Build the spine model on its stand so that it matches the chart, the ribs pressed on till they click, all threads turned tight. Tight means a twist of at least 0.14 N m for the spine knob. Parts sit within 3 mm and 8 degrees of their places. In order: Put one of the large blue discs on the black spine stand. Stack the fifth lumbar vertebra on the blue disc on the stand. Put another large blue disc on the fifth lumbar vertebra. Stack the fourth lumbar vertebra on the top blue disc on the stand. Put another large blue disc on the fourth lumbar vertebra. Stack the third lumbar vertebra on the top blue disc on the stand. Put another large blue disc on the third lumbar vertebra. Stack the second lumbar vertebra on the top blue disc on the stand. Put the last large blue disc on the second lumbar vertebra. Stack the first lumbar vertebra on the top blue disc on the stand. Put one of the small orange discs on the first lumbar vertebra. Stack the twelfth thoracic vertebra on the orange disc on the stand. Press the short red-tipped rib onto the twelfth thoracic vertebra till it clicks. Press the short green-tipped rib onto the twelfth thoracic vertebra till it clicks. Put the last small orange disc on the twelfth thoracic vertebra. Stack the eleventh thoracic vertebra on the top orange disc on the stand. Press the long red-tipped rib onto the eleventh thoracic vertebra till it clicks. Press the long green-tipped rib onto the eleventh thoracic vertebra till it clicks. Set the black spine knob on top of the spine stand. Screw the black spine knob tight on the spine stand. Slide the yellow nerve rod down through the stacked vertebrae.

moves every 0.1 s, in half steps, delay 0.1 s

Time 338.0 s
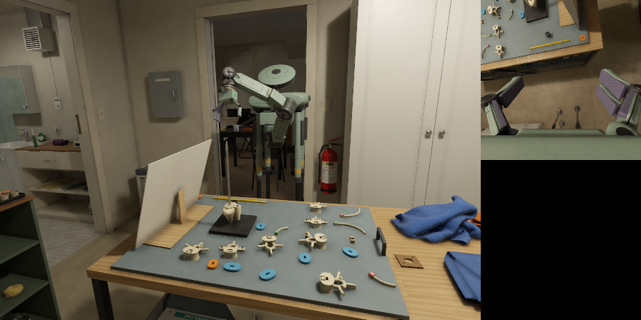C513 R485533603497589454411518541120e564526631

B559500500
B559500500
B556500501
B545500501
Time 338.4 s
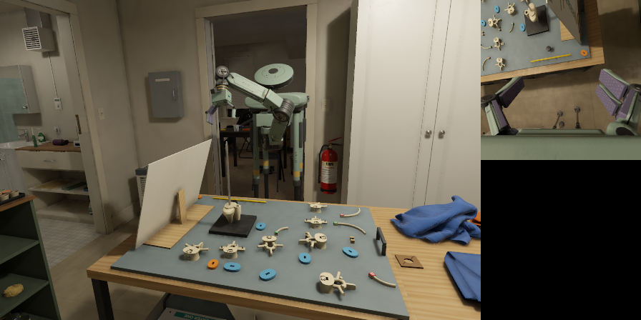C513 R477534581497589454411518541120e556526609

B531500500
B515500500
hold
hold
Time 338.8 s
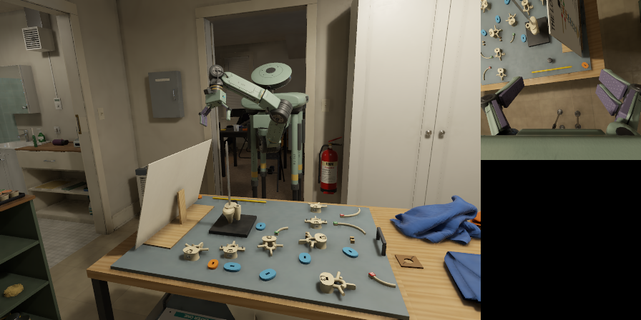C513 R472534567497589455411518541120e552526596

hold
hold
hold
hold
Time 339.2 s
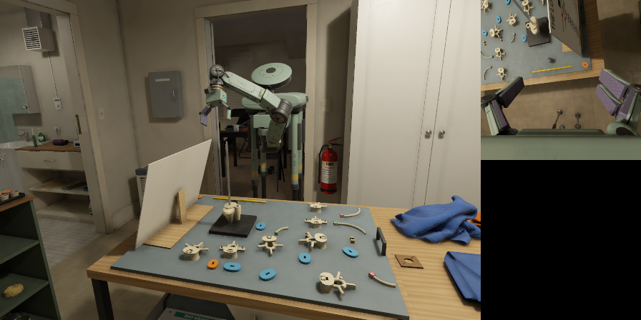C513 R473534568497589454411518541120e552526596

B500500500
B494500500
B481500500
B464500500
B451500500
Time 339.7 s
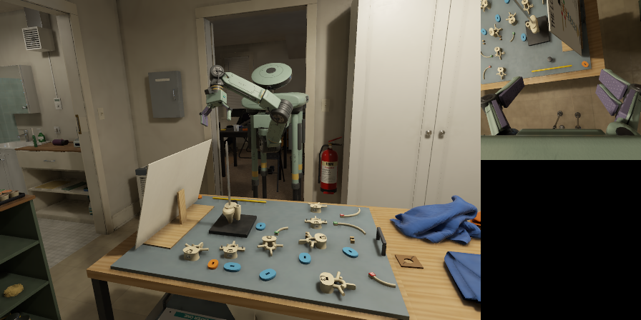C513 R474535572497589455411518541120e554526603

B443500500
B440500499
B444500499
B453500500
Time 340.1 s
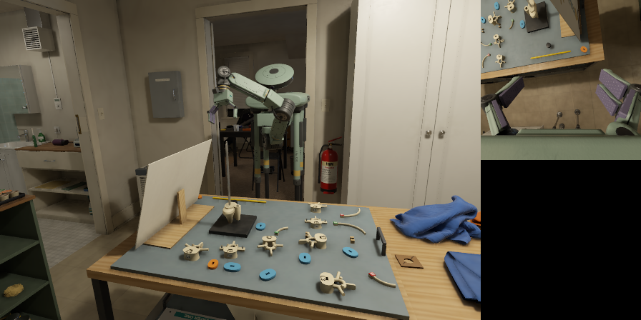C513 R482534595497589454411518541120e562526625

B465500500
B481500500
hold
hold
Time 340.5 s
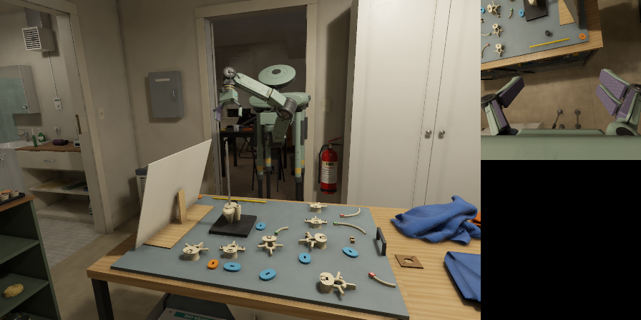C513 R486534607497589454411518541120e565526635

hold
hold
hold
hold
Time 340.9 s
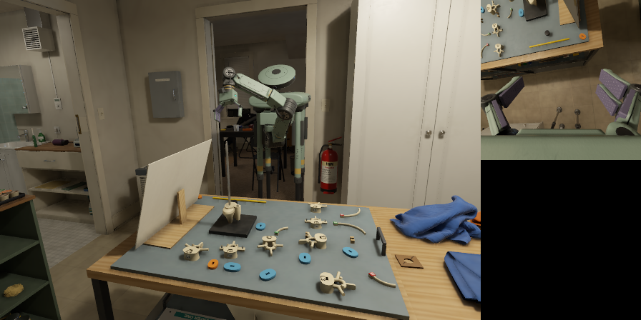C513 R486534606497589454411518541120e565526634

hold
B505500500
B516500500
B532500500
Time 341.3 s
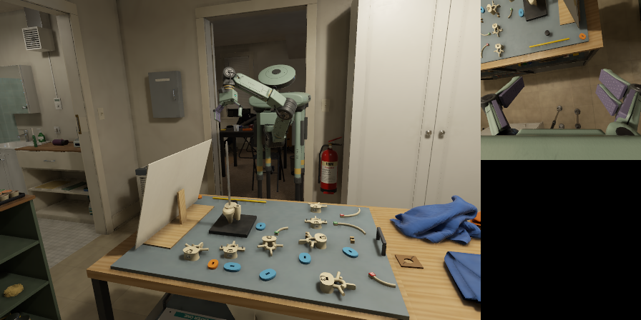C513 R486534606497589454411518541120e565526634

B546500501
B555500501
B560500501
B557500501
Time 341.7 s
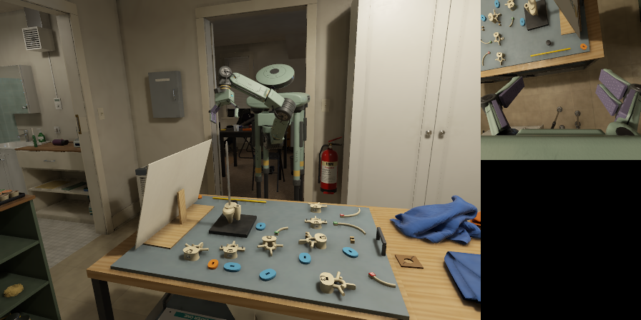C513 R479534586497589454410518541120e557526612

B549500501
B536500500
B521500500
hold
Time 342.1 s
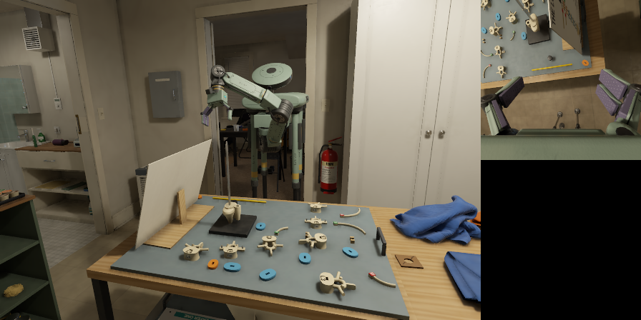C513 R473534568497589455410518541120e552526596

hold
hold
hold
hold
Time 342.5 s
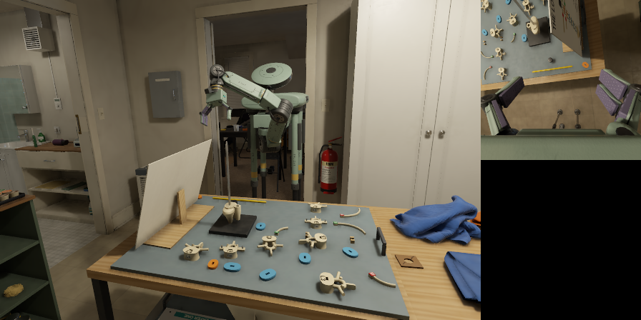C513 R473534568497589454410518541120e552526596

hold
hold
hold
hold
B497500500
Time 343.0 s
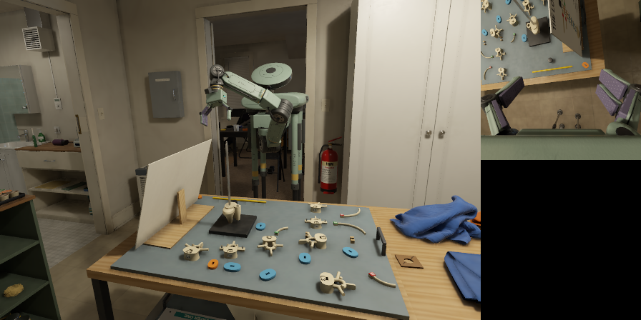C513 R473534568497589454410518541120e552526596

B486500500
B471500500
B456500500
B446500500
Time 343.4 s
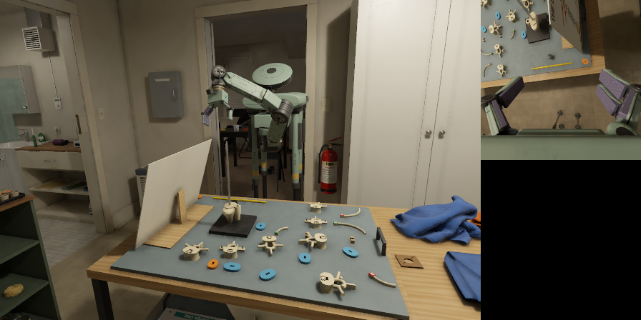C513 R476534577497589455410518541120e555526606

B440500500
B442500500
B449500500
B460500500
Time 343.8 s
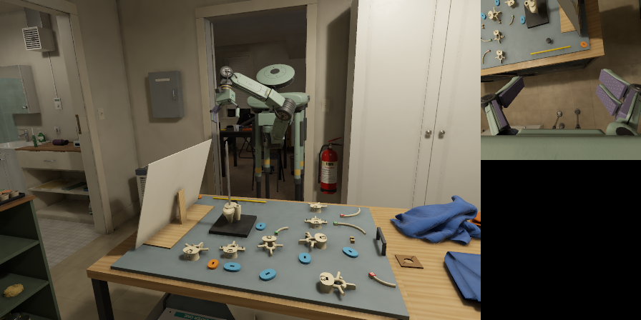C513 R484534600497589454410518541120e563526628

B475500500
hold
hold
hold
